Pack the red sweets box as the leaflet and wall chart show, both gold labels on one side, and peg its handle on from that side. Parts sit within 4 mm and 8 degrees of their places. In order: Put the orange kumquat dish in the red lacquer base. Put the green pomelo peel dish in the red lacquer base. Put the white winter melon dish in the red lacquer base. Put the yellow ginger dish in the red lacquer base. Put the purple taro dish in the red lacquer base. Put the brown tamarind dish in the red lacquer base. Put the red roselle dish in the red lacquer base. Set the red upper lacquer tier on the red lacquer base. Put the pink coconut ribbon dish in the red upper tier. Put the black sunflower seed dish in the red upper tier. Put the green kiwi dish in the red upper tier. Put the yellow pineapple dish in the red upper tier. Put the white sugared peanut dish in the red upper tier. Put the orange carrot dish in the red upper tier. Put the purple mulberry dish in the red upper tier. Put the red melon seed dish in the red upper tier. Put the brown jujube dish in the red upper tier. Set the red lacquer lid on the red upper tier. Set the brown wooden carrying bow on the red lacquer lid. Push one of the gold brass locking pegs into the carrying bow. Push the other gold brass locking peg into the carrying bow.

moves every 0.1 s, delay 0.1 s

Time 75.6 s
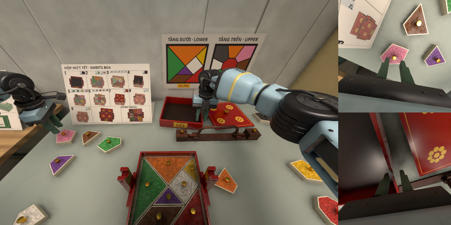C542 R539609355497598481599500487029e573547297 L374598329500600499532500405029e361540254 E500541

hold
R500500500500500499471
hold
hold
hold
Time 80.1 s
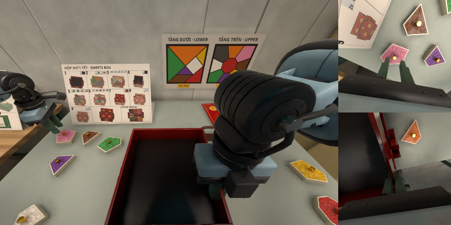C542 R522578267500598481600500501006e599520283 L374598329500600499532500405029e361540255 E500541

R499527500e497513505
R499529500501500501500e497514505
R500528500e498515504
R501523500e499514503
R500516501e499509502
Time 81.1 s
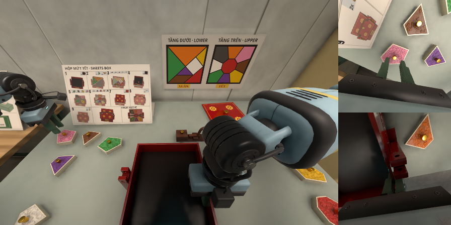C542 R522596268500598482600500501006e597530287 L374599330500600499532500405029e361541255 E500541

hold
R500499501
hold
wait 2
R499500500
R500502500
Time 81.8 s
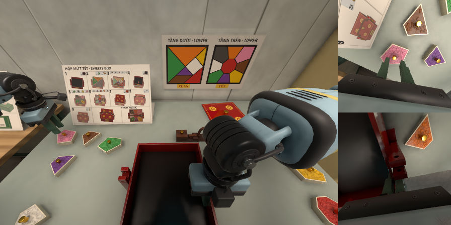C542 R522596268500598482600500501006e598530287 L374599330500600499532500405029e361541255 E500541

R500504500
R500504500
R499503500
R500502500
hold
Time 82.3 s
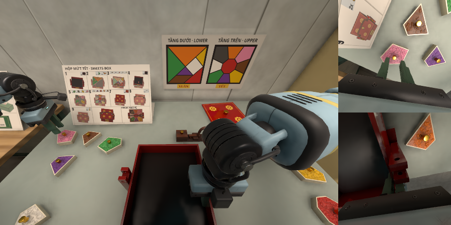C542 R522598268500598481600501501006e598531287 L374599330500600499532500405029e361541255 E500541

hold
hold
hold
R500501500500500500518
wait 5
L500504500
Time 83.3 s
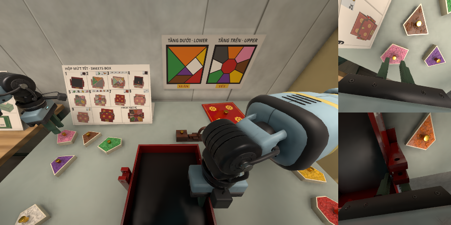C542 R522598268500598481600500501024e598532287 L374599330500600499532500405029e361541255 E500541

L500510500500500500497
L499517500
L499521501
L500519501
L500512500
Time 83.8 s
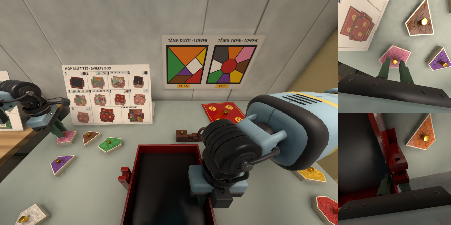C542 R522598268500598481600500501024e598532287 L374607330500600499532499405026e361544256 E500541

L500506500
hold
hold
L500500500500500501474
hold
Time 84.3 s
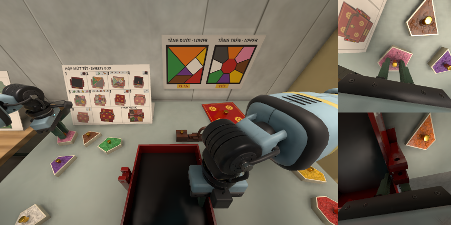C542 R522598268500598481600500501024e598532287 L374609330499600499532500405020e361544256 E500541

hold
hold
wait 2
R500494500 L500493500
R500485500 L502484499
R501471501502503500500 L510471497500496500500
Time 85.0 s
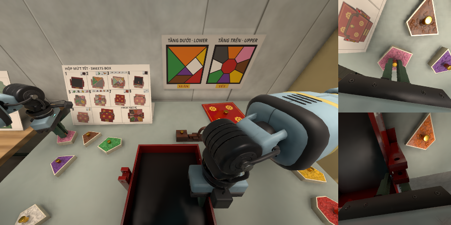C542 R522596268500598481600500501024e598530287 L374607330499600499532500405013e361543255 E500541

R503461504503507500500e507474488 L519462495500492500500
R511457511504511499500e516471481 L528456493500489500500e500484500
R520459519505513499500 L533457490499486500500e503483502
R529469527506514499500 L539459490500485500500e504483503
R536482534505514499500 L544465489500485499500e506484506
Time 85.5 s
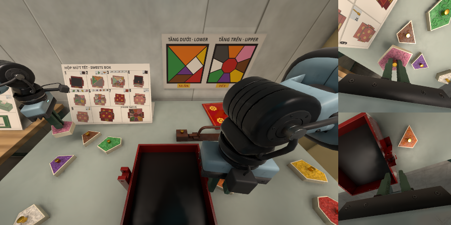C542 R528575274498599489599500484024e608518276 L387585326499600500550500413013e362535255 E500541

R540492537505512499500 L547471488500485499500e508488510
R541497537504511498503 L549479487499484500500e511489514
R540499537504511498500 L552487486499484500500e512489515
R540501538505511498500 L554492485499485500500e514490517
R541501538505511497500 L555496485500485499500e516490518
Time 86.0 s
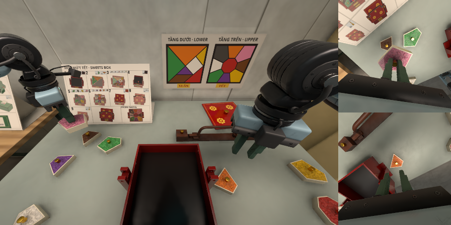C542 R549572293498600497592501462027e623523264 L413573320499600500572501431013e368529262 E500541

R542501538504511497500 L555499485500485499500e519490520
R541501538504511497500 L555500486500486500500e522489522
R541501538505511497500 L555500486500486500500e526489524
R541501538505511497500 L555500486500485499500e528489523
R542501538504511497500 L555500485500485499500e532488523
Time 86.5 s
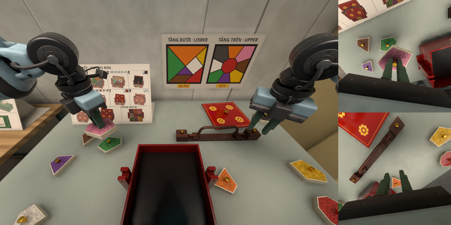C542 R572572313502600505582501443027e627527259 L443573312499600500588501453013e380523274 E500541

R541500538504510496500 L555499485500486500500e536487523
R541501538504510496503 L554499485499486500500e539488522
R541501538504511496500 L555500485500485499500e542488520
R541501538504511496500 L555500485500485499500e544489518
R541504538504511496500 L555500485500486500500e547489516
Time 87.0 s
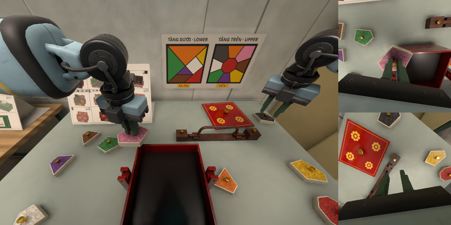C542 R594571333510599510569500428030e626527262 L473572305499600500598501478013e402516285 E500541

R541508537503511496500 L555501486500486500500e549490513
R540515536503512495500 L554505486500485499500e550493510
R538521535504512495500 L552509486500485499500
R535528533504512495500 L545517488500486500500
R532532530503511495500 L536526490500488500500
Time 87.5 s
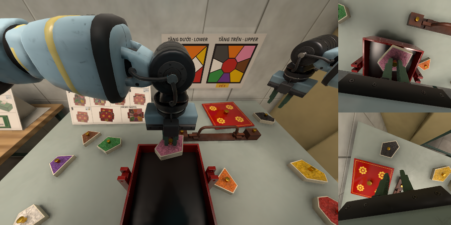C542 R616578352519598512552501414030e619531271 L502575297500600500600500505013e429513291 E500542

R527536526502510495500 L521530495500493499500
R522535521502509495500 L506529499
R515526515502506496500 L499524500
R509517510502504498500 L499519500
R504508505 L500509500
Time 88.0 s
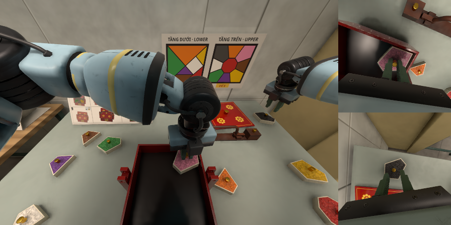C542 R628594362527596511537500407030e611538279 L509589295500600500599500514013e435520293 E500541

L500503499
hold
R499500500500500499500
hold
hold
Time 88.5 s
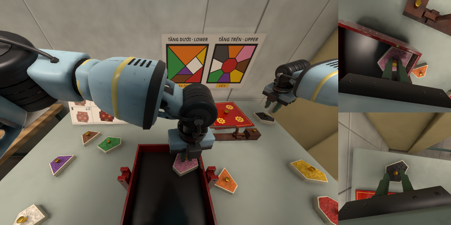C542 R629595363528595511536500407030e611539280 L509591295500600500599500514013e435520294 E500541

hold
L501500501
L502501502
L503502503500500501500
L503502503
L502503502
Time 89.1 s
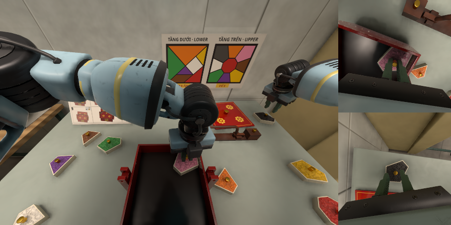C542 R629595363528595511536500407030e611539280 L510592296499600500599501514013e436521294 E500541

L501504500
L500503500
hold
hold
hold
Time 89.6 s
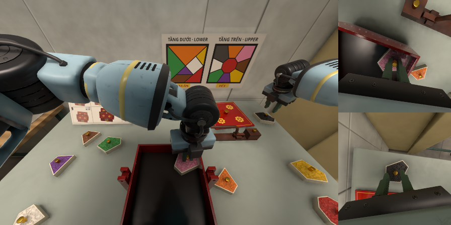C542 R629595363528595511536500407030e611539280 L510593297499600500599501514013e436521294 E500541

hold
hold
L500500500500500500510
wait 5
R500505500
R500510500500500500496
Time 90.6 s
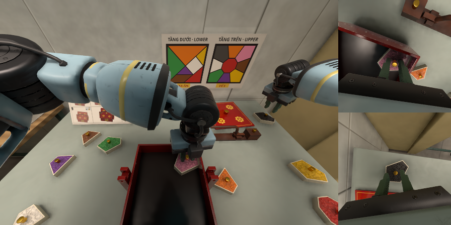C542 R629596363528595511536500407030e611539280 L511593297499600500599501514023e436521294 E500541

R500517500
R500521500
R500520500
R500513501
R500506500
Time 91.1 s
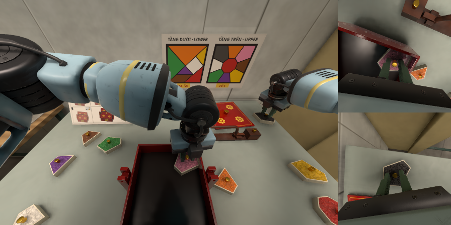C542 R629605363528595511536500407026e610543281 L510593297499600500599501514023e436521294 E500541

hold
hold
hold
R500500500500500500474
hold
hold
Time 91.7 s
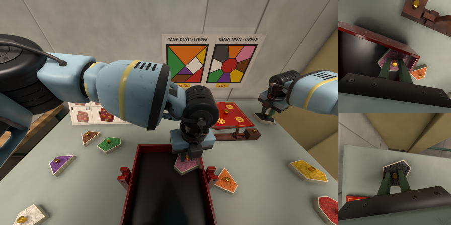C542 R629605363528595511536500407013e610544281 L510593297499600500599501514023e436521294 E500541

hold
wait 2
R500493500 L500494500
R499485500 L498486500
R492472496 L490475500
R482463491 L479468500
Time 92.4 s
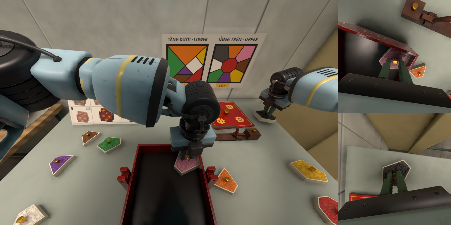C542 R627600362528595511536500407013e611540279 L509587297499600500599500514023e434519293 E500541

R474457488500501500500 L466468501
R469457485 L457473502e458483489
R464460483 L451480502500500500500e451488487
R461464481499501501500 L448486502
R458471480e500482495 L446493502
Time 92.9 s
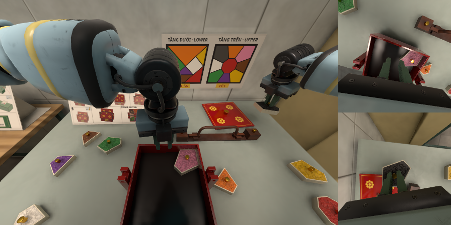C542 R610578354528595511535501406013e616530274 L486575297500600501599500514023e411513287 E500541

R454477479500501500500e498483497 L446497502500500500503
R451484478500501500500 L446499502
R449491477 L446500502
R448496476499501500500 L446501503e455509472
R448499476499502500500 L446500503
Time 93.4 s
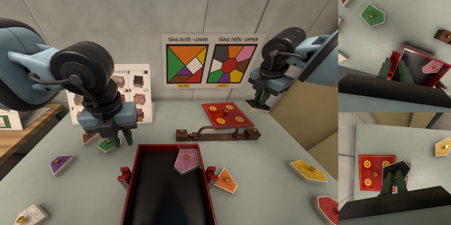C542 R585570342528595511533501406013e614523274 L457574298500600501599500514026e384517274 E500541

R448500476 L446499502
R448501476e484492510 L446500502500500501503
R449500476 L446501502
R449500476499501501500 L446500502
R448500476 L446500502
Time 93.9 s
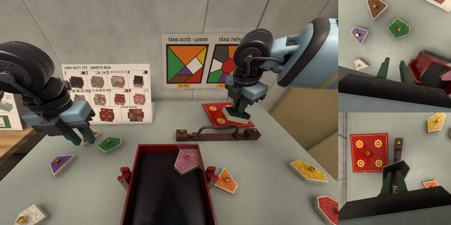C542 R557570329528596510532501405013e605520280 L427574299500600500599500514029e364526256 E500541

R449500476500501500500 L447501503e479513466
R449500476500501500500e468491514 L450503503
R449500476e465490513 L456504502
R449500476499501500500 L468505501
R449500476 L480505501
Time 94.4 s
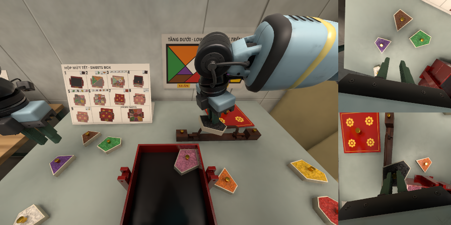C542 R529570317528595509530500405013e587515287 L403576299500600500599500514029e356533241 E500541

R450500477500501501500 L492503501
R450500477500501501500 L498502500
R450500476e455494505
R449502476500501500500e452495503 L500500500
R450505476e452498501
